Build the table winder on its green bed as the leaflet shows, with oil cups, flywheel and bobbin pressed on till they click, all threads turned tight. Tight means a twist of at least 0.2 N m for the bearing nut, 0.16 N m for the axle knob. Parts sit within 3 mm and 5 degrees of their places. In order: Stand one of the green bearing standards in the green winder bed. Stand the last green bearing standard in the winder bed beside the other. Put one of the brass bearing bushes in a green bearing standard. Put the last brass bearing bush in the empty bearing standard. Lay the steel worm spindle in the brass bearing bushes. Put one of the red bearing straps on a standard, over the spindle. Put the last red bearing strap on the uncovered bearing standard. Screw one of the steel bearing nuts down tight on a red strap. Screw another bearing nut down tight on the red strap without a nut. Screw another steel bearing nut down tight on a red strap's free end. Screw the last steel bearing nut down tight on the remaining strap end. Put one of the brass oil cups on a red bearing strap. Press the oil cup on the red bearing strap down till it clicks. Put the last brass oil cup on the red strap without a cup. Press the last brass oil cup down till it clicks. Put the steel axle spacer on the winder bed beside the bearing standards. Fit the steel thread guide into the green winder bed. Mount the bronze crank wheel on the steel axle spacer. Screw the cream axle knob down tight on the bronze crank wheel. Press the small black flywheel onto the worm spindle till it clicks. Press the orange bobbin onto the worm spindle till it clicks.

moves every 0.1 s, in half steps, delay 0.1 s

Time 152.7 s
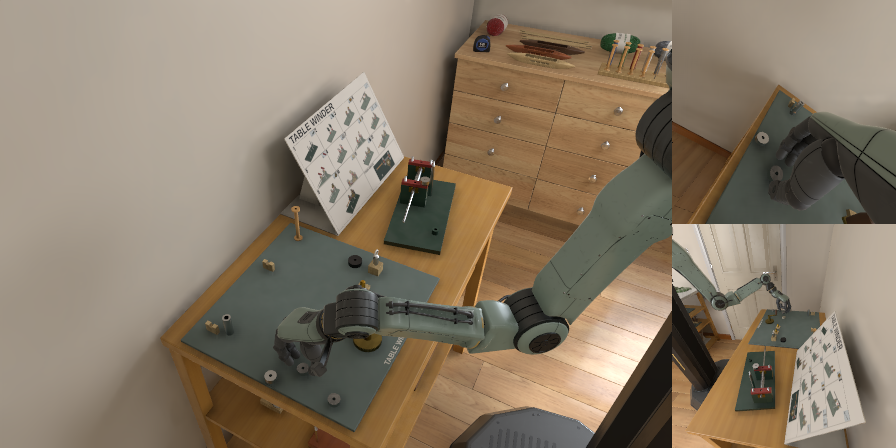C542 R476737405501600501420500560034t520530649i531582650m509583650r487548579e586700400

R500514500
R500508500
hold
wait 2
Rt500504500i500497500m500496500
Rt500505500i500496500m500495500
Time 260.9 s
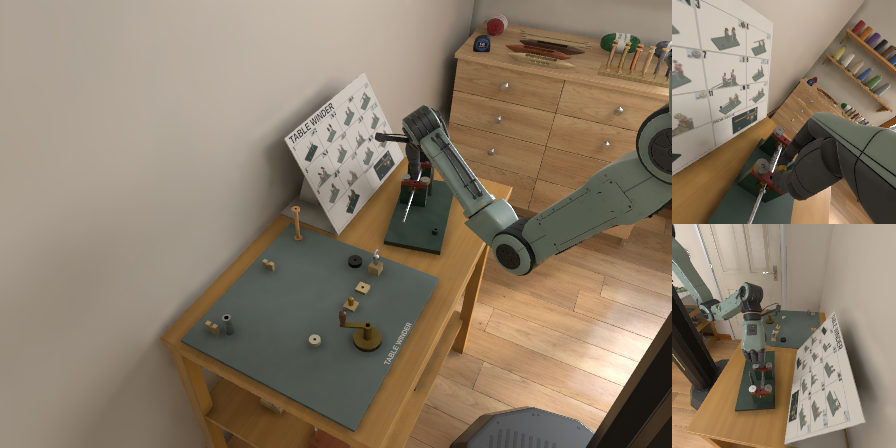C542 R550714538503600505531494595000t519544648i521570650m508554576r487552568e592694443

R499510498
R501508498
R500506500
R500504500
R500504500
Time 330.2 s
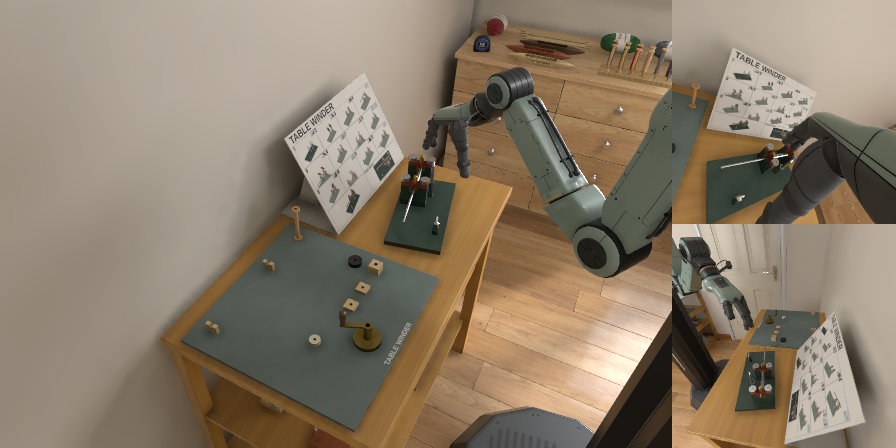C542 R561680507498600503454497589115t519487647i530620651m508624650r486548579e616665414

Rm500502500
R496502493500496500500t500508501i501500499m500495500
R489506480500488500500t500511501i501497499m500492500
R480508467500480500500t500512501i501495499m500489500
R474512460499474502500t500511500i500494498m500490500
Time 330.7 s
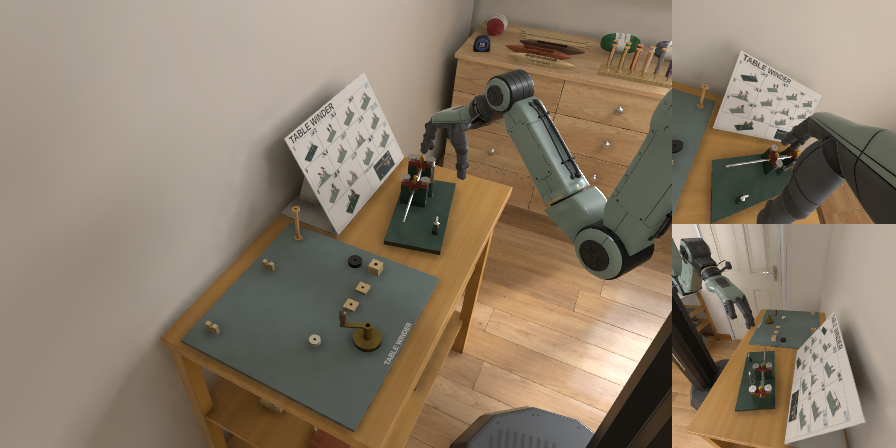C542 R559681503498600503447496585099t520498649i531615651m508617650r486548579e617666412

R470516452499466502500t500511500i500493499m500489500
R467518447500460500500t500511500i500492500m500489500
R467518447500456500500t500511500i500490500m500489500
R467518447498452501500t500511500i500490500m500490500
R468518450498452501500t500509500i500489500m500490500
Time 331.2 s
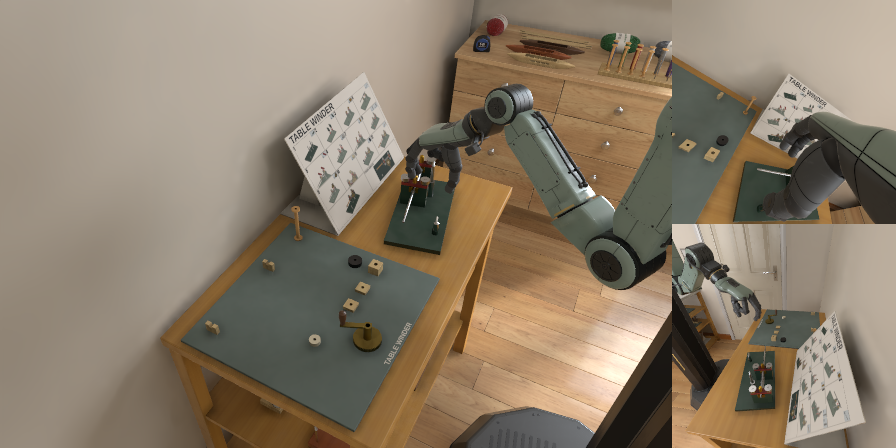C542 R550685490497600503421496562069t519514649i531603650m508601650r486548579e619666408

R470518452500452500500t500509500i500490500m500490500
R469518454500452500500t500508500i500489500m500489500
R471518455498454501500t500509500i500489500m500489500
R472516457498454501500t500508500i500493500m500495500
R474518458498452499500t500503500i500495500m500496500
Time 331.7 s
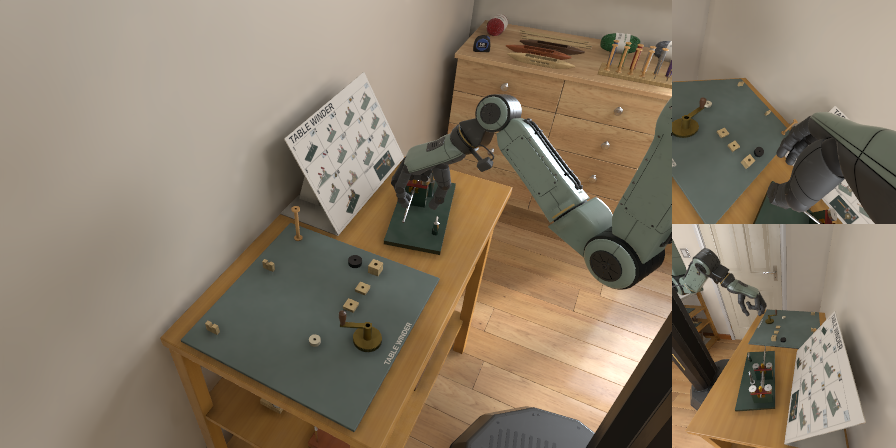C542 R542691477497600501402497520038t519527649i531585650m508584650r486548579e619666408

R474518460498452499500t500499500i500499500m500499500
R472518459498452501500t500503499i500497499m500497499
R472518459498452501500t500501500i500498500m500499500
R474520460498452499500t500502500i500499500
R474520460500452500500t500505499i500498500m500498500r500500499
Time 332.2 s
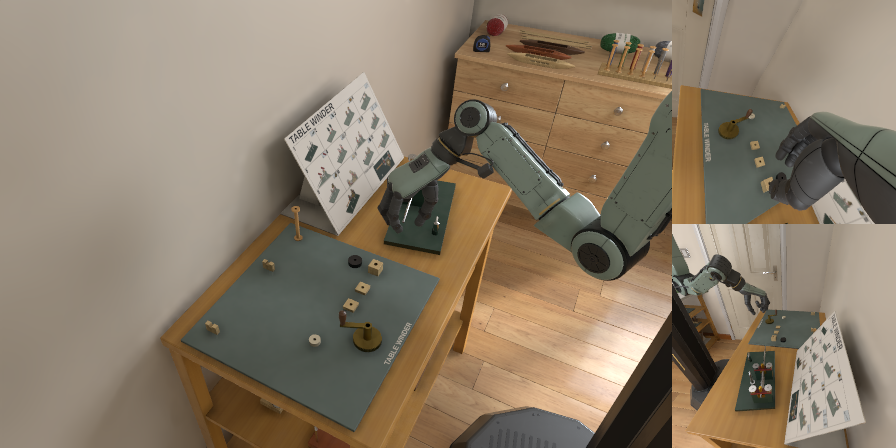C542 R534696464497600499405497469031t519531649i531581650m508581650r486548579e614665415

R474518460499454502500t500501500i500499500m500499500r500500501
R473518461498454501500r500500501
R474520460498452499500i500501500
R474520460498452499500
R474520460498454499500
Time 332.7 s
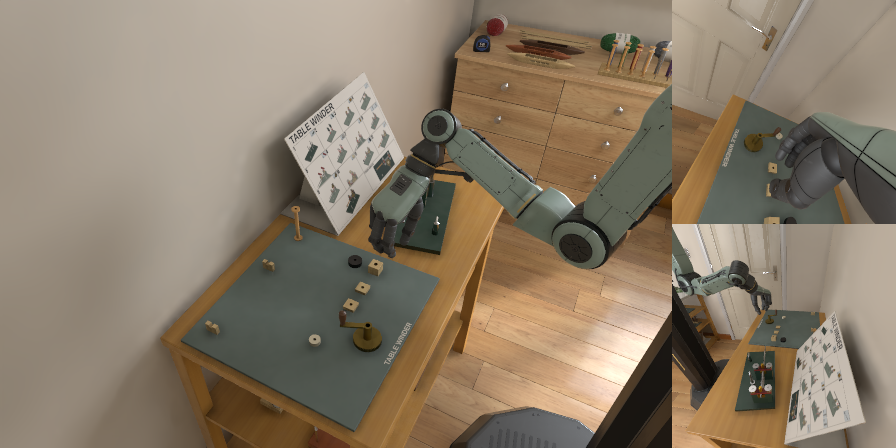C542 R526702453498600497429497430029t519532649i531581650m508580650r486548580e606663420

R474522460500454500500
R472522457500454500500
R471524455500454500500
R471524455498454499500
R471526455498454501500
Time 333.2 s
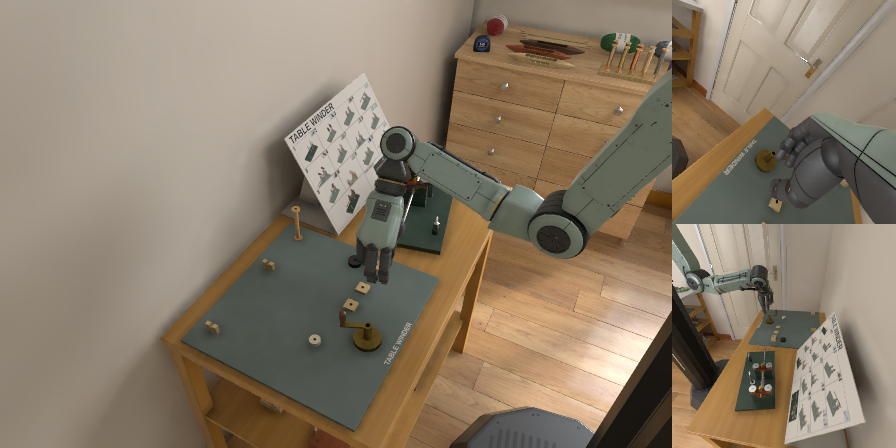C542 R519709440500600497467497406029t519532649i531581650m508580650r486548580e594660424

R469526454499456502500
R471526457500460500500
R474524460500464500500
R475522462500470500500
R479520465500476500500
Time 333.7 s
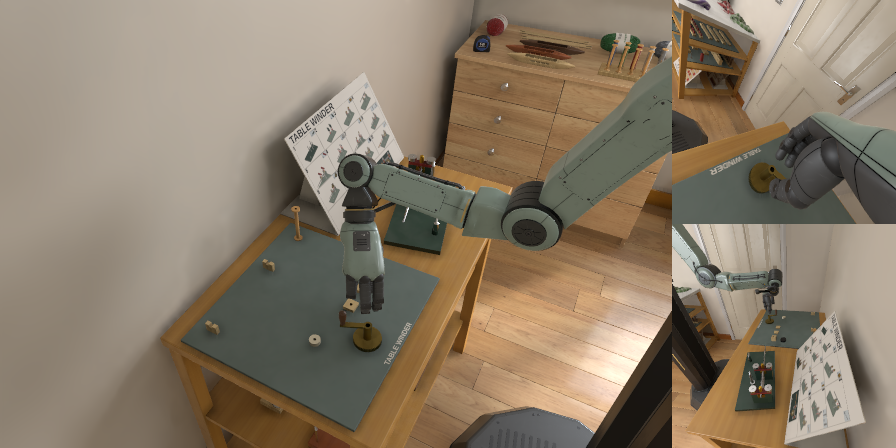C542 R511715429501600497501497400029t519532649i531581650m508580650r486548580e583656424

R481516470499480502500
R486512477499484502500
R492508485500490500500
hold
hold
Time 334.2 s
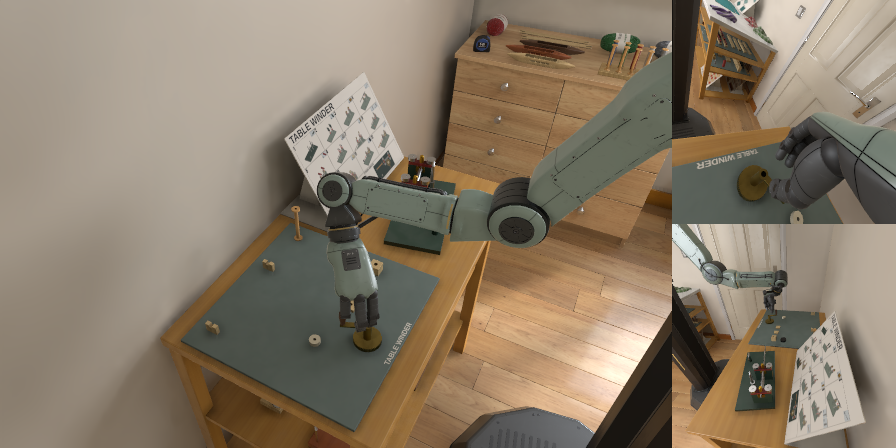C542 R507719423501600497517497401029t519532649i531581650m508580650r486548580e576653423

R500500500
hold
R504506501
R512518503
R516530502498502501500
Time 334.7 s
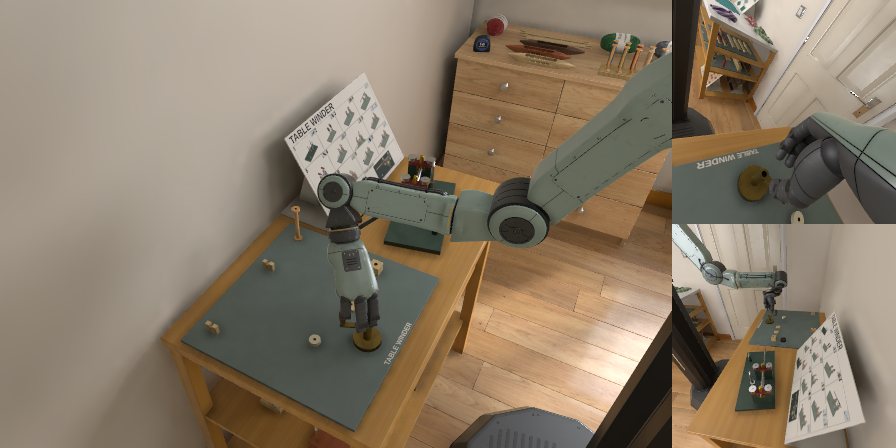C542 R508721423501600497516497401029t519532649i531581650m508580650r486548580e576654423

R514536502
R510536503499502502500
R504532501
R502526501
R500520500
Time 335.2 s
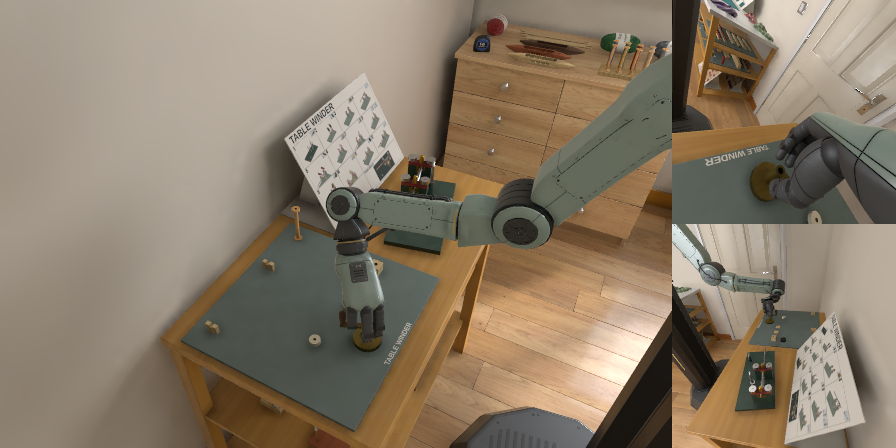C542 R511730424500600496515496401029t519532649i531581650m508580650r486548580e578654423

R500512500
hold
hold
Rt500502500i500499500m500499500
Rt500505500i500496500m500496500
hold
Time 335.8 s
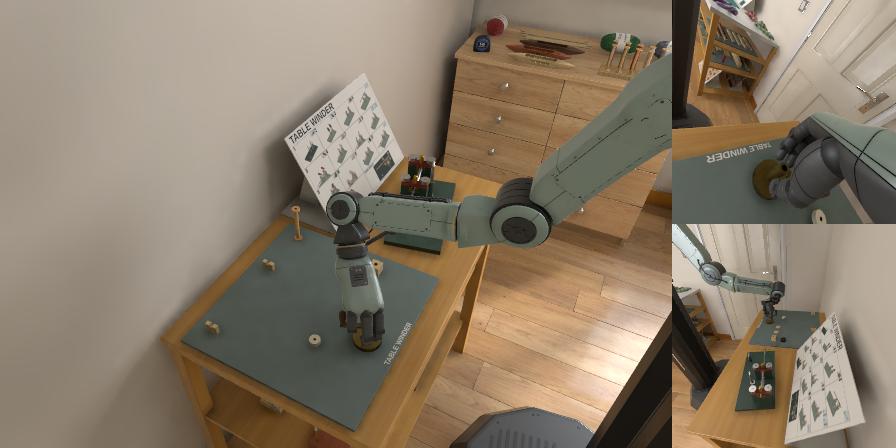C542 R511732424500600496515496401026t520534649i531579650m508579650r486548580e577654423

Rt500504500i500496500m500496500
Rt500504500i500496500m500496500
Rt500504500i500496500m500496500
Rt500504500i500496500m500495500
Rt500499500i500496500m500495500
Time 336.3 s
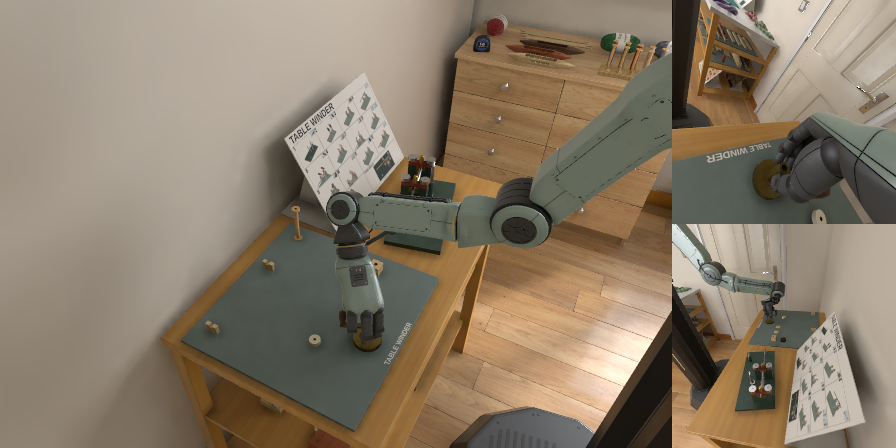C542 R511732424500600496515496401014t520539649i531573650m508572650r486548580e577654423

Ri500496500m500495500
Ri500495500m500495500
Rt500502500i500499500m500500499
Rt501510497i499497498m500497498r500500498
Rt502518495i498494497m500494497r500500496
Rt502522493i498490497m499491496
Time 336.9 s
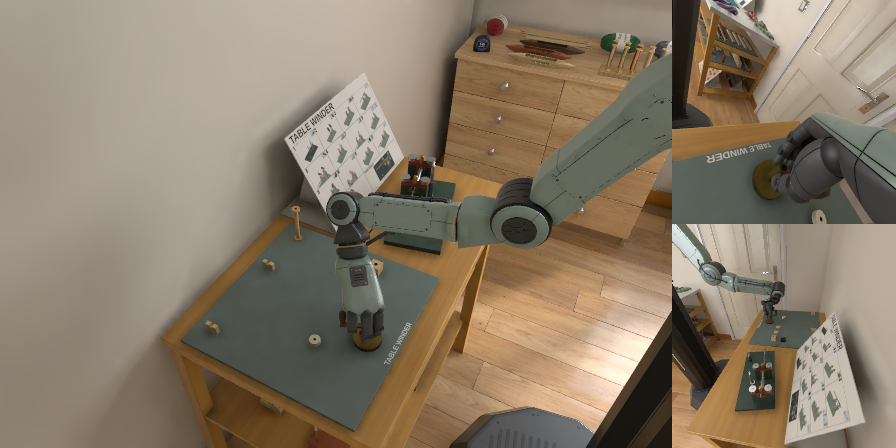C542 R511732424500600496515496401009t520541648i531570649m508568649r486548578e577654423

Ri498490497r500500496
Ri498489496m499490495r500500497
R500496500m500490496r500500497
R500484500m500491496r500501497
R501468502
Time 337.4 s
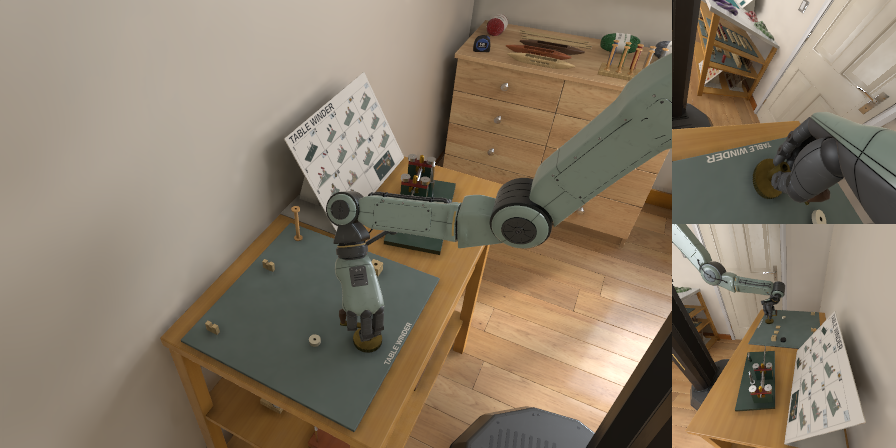C542 R511732424500600496515496401007t520542648i530569650m508567649r487548573e577654423

R505452514500502500500r500501497
R513442528500506500500
R522446548500520500500t501519493r500501497
R528456564500536500500
R530466571500544500500
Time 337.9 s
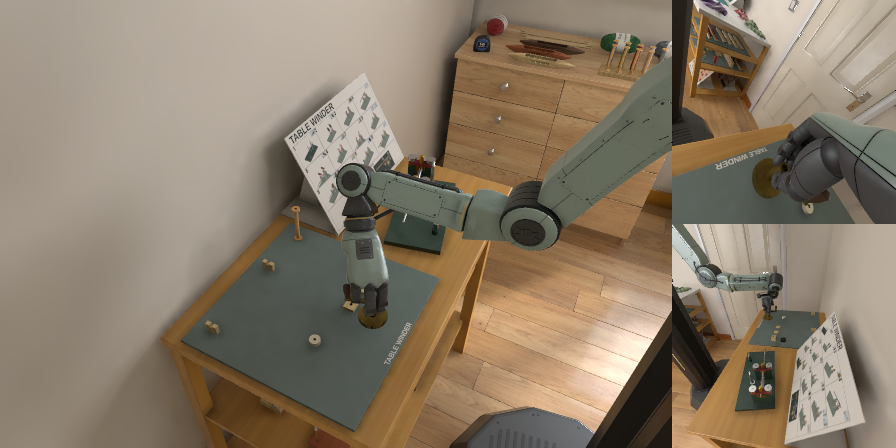C542 R515717434499600496499496400007t520542648i530569650m508567649r486550568e585657425

R529474568501546498500r500502499
R528478564501548498500
R527478561500548500500
R528480557500546500500
R524480554502546501500
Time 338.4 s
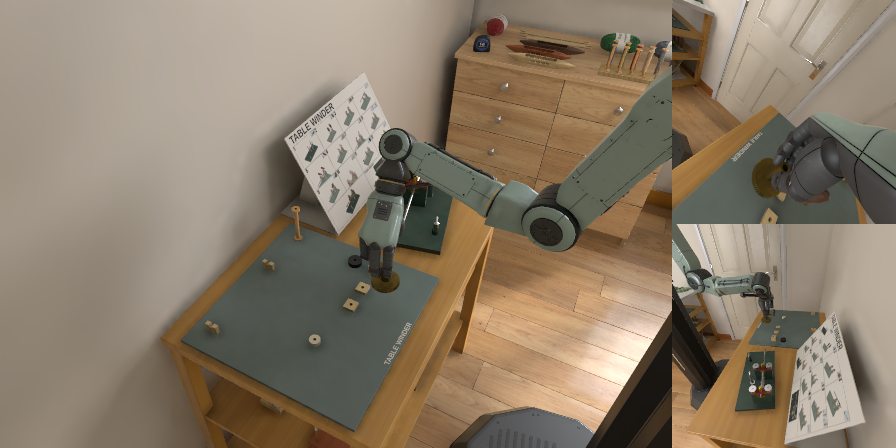C542 R523711452498600496455495411007t520542648i530569650m508567649r486552567e597660426

R524482554502548499500
R522482554500548500500
R521484551500546500500
R523484550502546499500t500519493
R523484550502546499500
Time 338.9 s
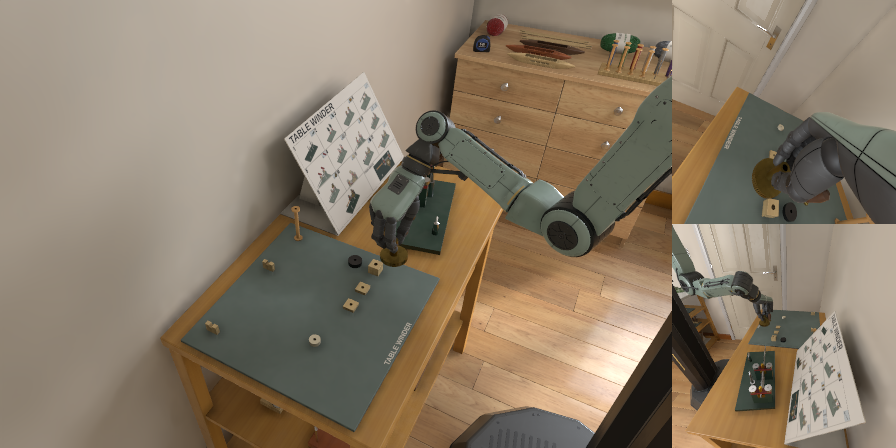C542 R529707465497600497423496437007t520542648i530569650m508567649r486552567e604662425

R522486550502546501500
R520486547502548501500
R522486548502548501500
R522486548500546500500
R520486547501546498500
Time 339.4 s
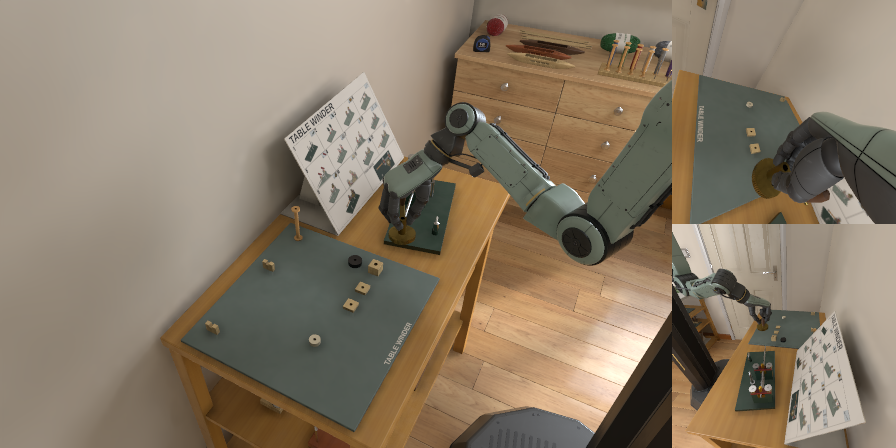C542 R535703481496600499402495483007t520542648i530569650m508567649r486552567e612664420

R520488547502548499500
R520486549502548501500
R522486550502548501500
R522488548502546499500
R520486547502546499500
